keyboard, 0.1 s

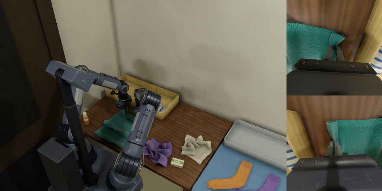R -76 1353 1425, -1 100 -1, -57 -1 -82, 5. L -193 1355 1510, -1 100 -1, 57 2 82, 12. Base. Camera 1376, -3 63 78, 100 5 0

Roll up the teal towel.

R> a1 s2 i2 l1 x3 L> a1 r1 s1 i2 l1 x4
